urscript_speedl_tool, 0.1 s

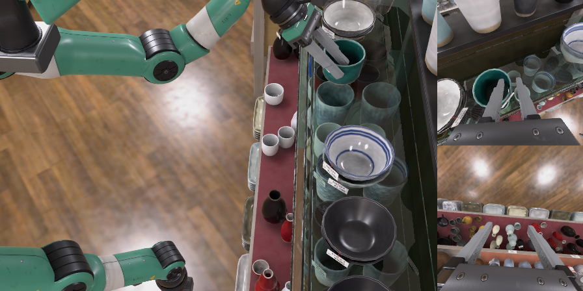R -162 1202 451, 0 100 0, 12 0 99, 80. L 199 735 755, 66 70 -27, -41 4 -91, 26. Base. Camera 2184, -5 79 61, 100 6 0

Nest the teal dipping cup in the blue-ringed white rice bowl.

speedl(in_tool([0.000, 0.000, 0.000, 0.00, 0.00, 0.00]), a=5) # right
rq_move(0) # right
speedl(in_tool([0.000, 0.000, 0.000, 0.00, 0.00, 0.00]), a=5) # left
rq_move(246) # left
set_base([0.000, 0.000, 0.00])
